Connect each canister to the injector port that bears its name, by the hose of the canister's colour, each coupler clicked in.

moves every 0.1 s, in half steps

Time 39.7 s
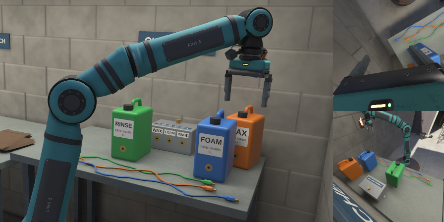C511 R564536478500600500424500565110

R497498500
E490510
E466535
E434568
E407596
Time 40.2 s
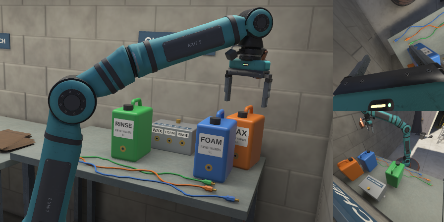C511 R564536478500600500424500565110

E396607
E406596
E435567
hold
hold
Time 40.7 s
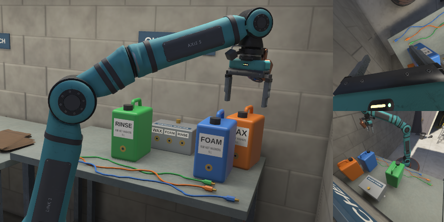C511 R564536478500600500424500565110

hold
hold
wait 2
R486500517503498497500
R474506538505498496500
R456514566509496492500
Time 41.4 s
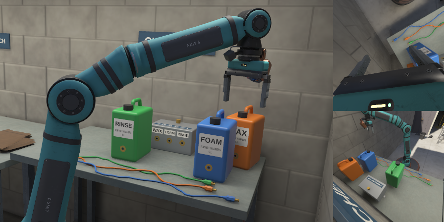C511 R562537481501600501423500564110

R443524584512494490500
R432538597515492487500
R426550603517490486500
R423562603519490485500
R424568601521490484500
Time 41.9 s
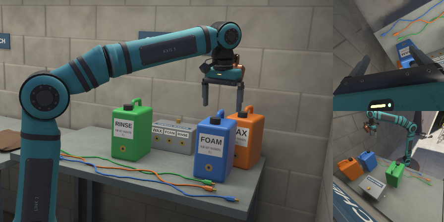C511 R549546501509599512420500560110

R422574597524490485500
R423576595524490485500
R424580594523490487500
R426580595522490486500
R428580599520490487500
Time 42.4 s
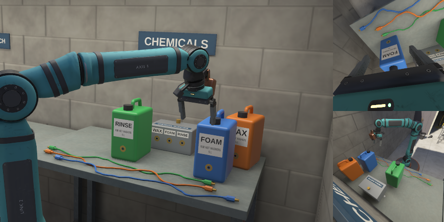C511 R533563522518594528416500554110

R431578600521490489500
R433578602522490489500
R434576601520488491500
R435574604519488489500
R437574605518488490500
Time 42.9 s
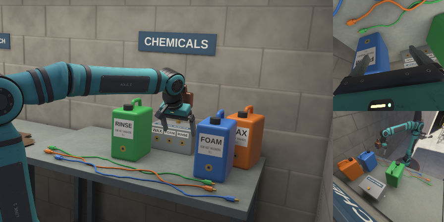C511 R519580545523588542412501547110

R441574608519488492500
R446574610517488494500
R455576613515490495500
R461576617513490494500
R471576618514492496500
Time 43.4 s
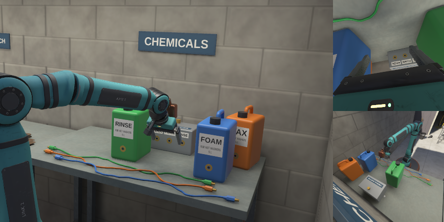C511 R508597569524581554408501540110

R481578619512492497500
R491576619510494498500
R499576615
R507568605506498498500
R511558590504498499500
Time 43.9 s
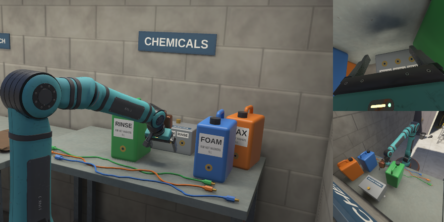C511 R506614594523577559407500536110

R511542568
R510530550
R506516528
R502506512
hold
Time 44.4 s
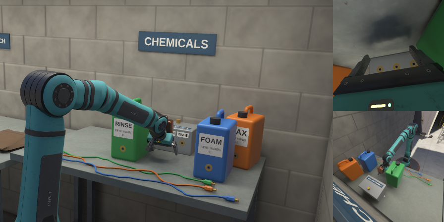C511 R508621605523577560407500536110

hold
hold
hold
hold
R499496496
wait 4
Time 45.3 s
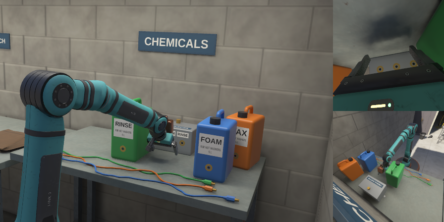C511 R508620605523577560407500536110

R491498504
R482498509500498500500
R473498512
R468498512
R467498508
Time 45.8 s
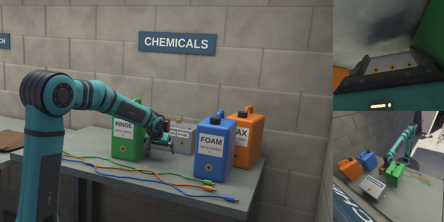C511 R504621607523577560406500535109

R465498504
R461498504
R457498506
R455498506
R455496506
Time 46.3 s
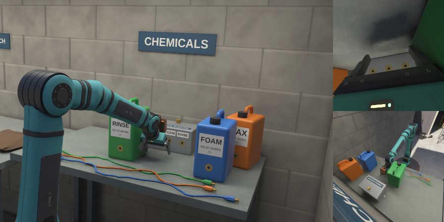C511 R499621607522577560406500535107

R460496507
R463494505
hold
R483494500
R508494493
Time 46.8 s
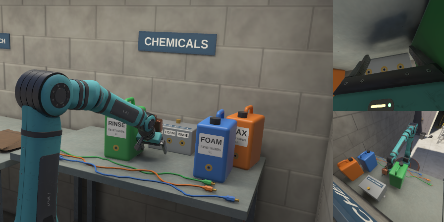C511 R495621608522577560406500535109

R531494485
R533494486
R524496489
hold
hold
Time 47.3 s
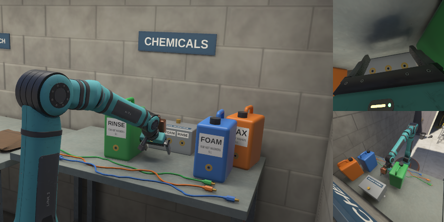C511 R499621606522577560406500535110

hold
hold
hold
R501478491500502500460
R502458478500506500460
R509438450499514503460
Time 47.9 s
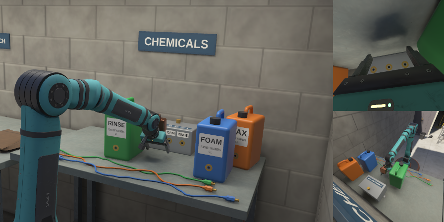C511 R500618605523577560407500536085

R516434423498524505460
R524436395497534508473
R531444379496542511500
R537454366497546511500
R542462363497548511500
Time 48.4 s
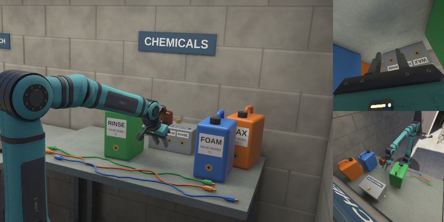C511 R505605584532580552418495558039

R546472363500550507500
R551478363504552505500
R557486366508554500500
R566490368511556497500
R573502372516558489500
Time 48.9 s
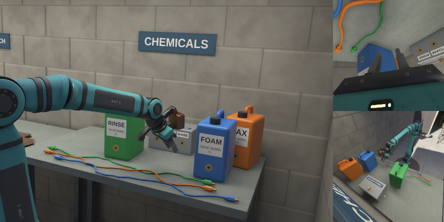C511 R517601555547579540446489584039

R579510377515560484500
R588524390516560479500
R592536406514560478500
R588550436511552478500
R579556463508544483500
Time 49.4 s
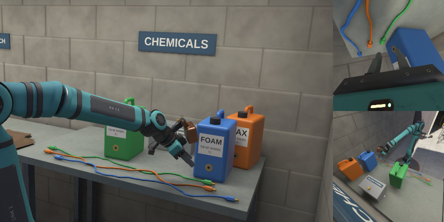C511 R535607532570567523485483597039

R558554489506532489500
R542542502503522492500
R522526505
R508510502500504498500
hold
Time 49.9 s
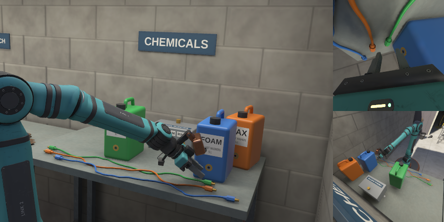C511 R544615531577563513499481598039

hold
hold
R512508504500500500497
R526518508
R538534510
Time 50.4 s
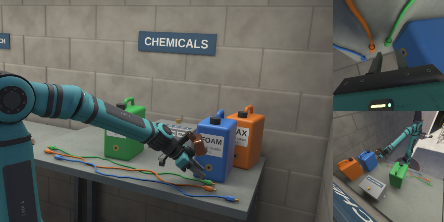C511 R546616532577563513499481598036

R538542508
R528540506
R516534504
R506520500
hold
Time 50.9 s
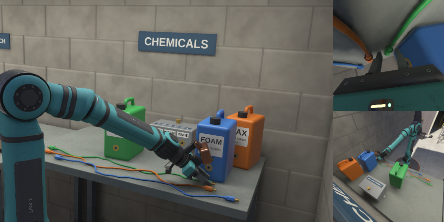C511 R552625533577563513499481598036

hold
R498498500500500500464
hold
hold
hold
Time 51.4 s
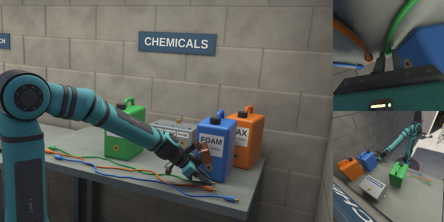C511 R552625533577563513499481598020

hold
hold
R494482492500494500500
R488460484498488502500
R472428478496478504500
R457408478494472506500
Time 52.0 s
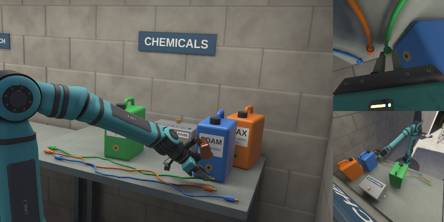C511 R549618531574564518492482598019

R435408490493464512500
R419416505490458517500
R403432525489454520500
R389448547485450523500
R388464572484450520500
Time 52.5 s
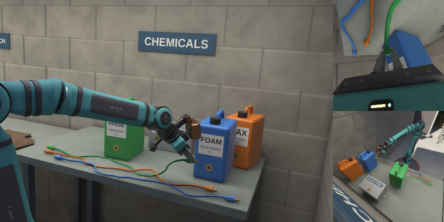C511 R530602535557575533463488592019

R396480594486448516500
R418494615491450505500
R442506630496452495500
R466514639501454487500
R484520642508458483500
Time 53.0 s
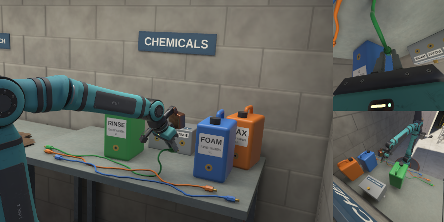C511 R516601561544577546433494574019

R497526642511460481500
R507528641515462481500
R513530639514464482500
R521532637512466486500
R524532626509470489500
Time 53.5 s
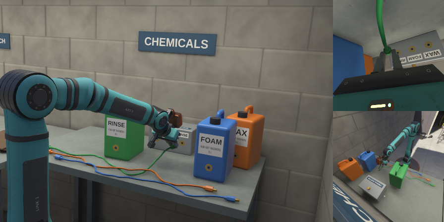C511 R519608591538567564415498552019

R527530609506474491500
R524524585504478495500
R520518564503484496500
R515512539
R507504521502496499500
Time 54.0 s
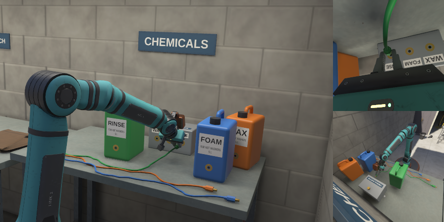C511 R524612607531564570409500541019

hold
hold
hold
R503498507500496500500
R507498516500492500500
R510496524500488500500
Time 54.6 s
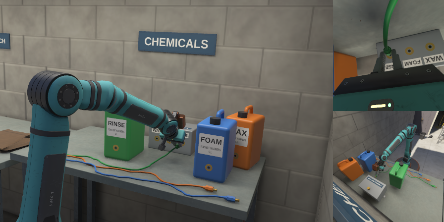C511 R524612609529564571408500539019

R510496524500488500500
R509494522
R508496521
R509498518
R508498516
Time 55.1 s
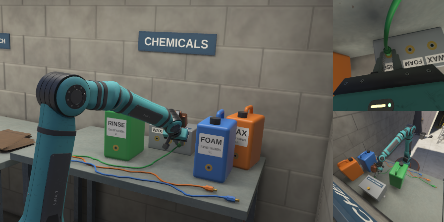C511 R526612614526564572406500534019

R510496522
R513494529
R514496533
R513496531
R512498528
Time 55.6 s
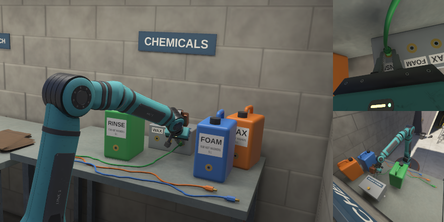C511 R528612618525566571406499533019

hold
R506496511
R501498502507500495500
R500498500
R500496500
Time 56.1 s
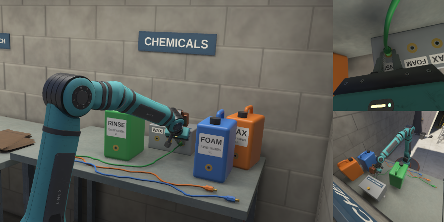C511 R528612619525565572406500534019

hold
hold
R499496498500500500500
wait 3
R499496498500500500521
hold
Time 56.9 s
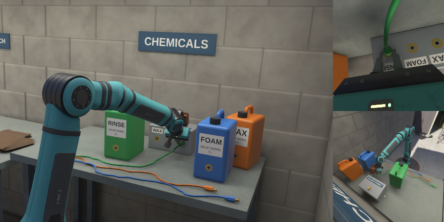C511 R528612619525565572406500533032

hold
hold
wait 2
R495480487502500499500
R493460475501500497500
R497428463499498498500
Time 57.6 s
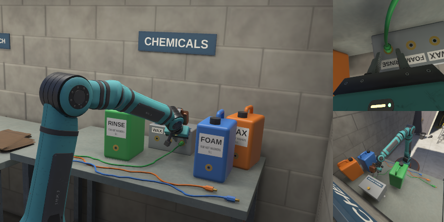C511 R528608616526564572406500533040

R503404461497496497540
R517380469494494496540
R526368478490492495540
R541364482488492496540
R555368481487492498529
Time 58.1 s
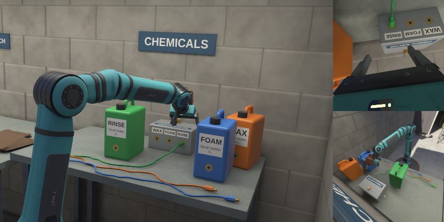C511 R533582610524568569404505528110

R569378471486496502500
R581388462485498504500
R590400450484502509500
R596410442484504511500
R602422435485506512500
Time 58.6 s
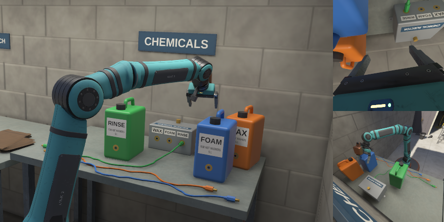C511 R551560601519577561404503528110

R607432431485508513500
R612444426487506512500
R613454424491506511500
R615470420497504509500
R615484419502504506500
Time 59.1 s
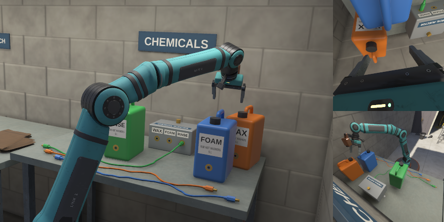C511 R576550585515583554405496531110

R614504418509504503500
R610520419513504500500
R602544419515504499500
R588566423514504497500
R570594433511504494500
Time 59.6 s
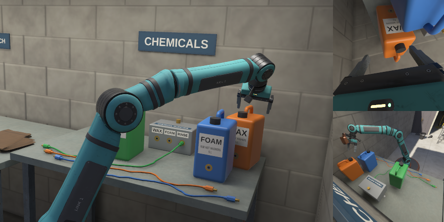C511 R600558567516577562406492533110

R550612442506504494500
R528626454502506493500
R512634464498506494500
R500638470495506493500
R491640476495506493500
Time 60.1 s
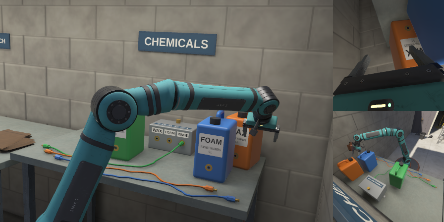C511 R605587558522576562407497537110

R484640481496504495500
R481634484496504495500
R478620489
R478604494497502497500
R480580498
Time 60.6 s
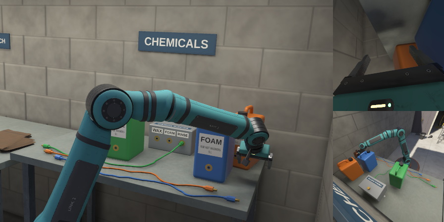C511 R601615556525576559408500539110

R483558501
R487532501
hold
hold
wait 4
R496494502
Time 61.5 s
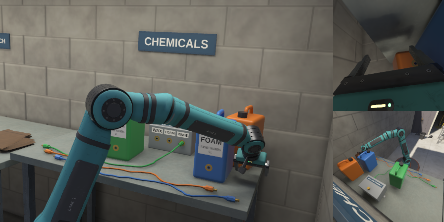C511 R600621556525577559408500539110

hold
hold
hold
hold
R486498504
R475500508
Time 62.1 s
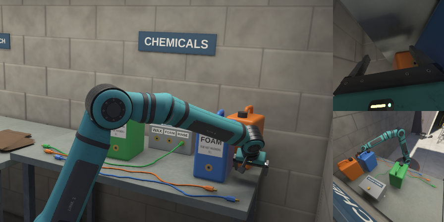C511 R599621556525577559408500539110

R465498515
R459498517
R456498519
R448496522
R437496525
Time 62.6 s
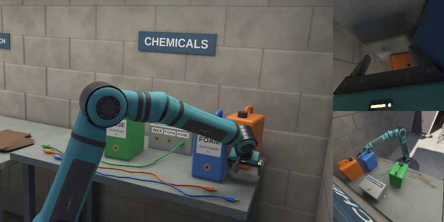C511 R593621559525577559408500540106

R431494528
R433492526
R437490525
R442490522
R446492520
